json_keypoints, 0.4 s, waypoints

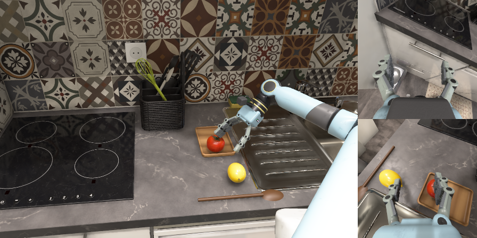R 458 -443 85, 28 69 -67, 95 -31 7, 77. L 593 258 73, 70 -47 -55, -42 -88 21, 104. Camera 88 289 718, 52 -65 -56, -78 -63 1
{"right": {"points": [425.1, -525.4, 165.9, 412.2, -427.6, 82.0, 504.3, -458.0, 88.7]}, "left": {"points": [509.8, 313.6, 138.3, 567.1, 203.0, 86.2, 619.6, 312.1, 59.6]}}

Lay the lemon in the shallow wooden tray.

{"right": {"points": [400.0, -497.8, 169.3, 347.0, -418.8, 81.5, 441.8, -400.9, 94.3]}, "left": {"points": [509.7, 313.4, 138.4, 567.1, 202.8, 86.4, 619.6, 311.9, 59.8]}}
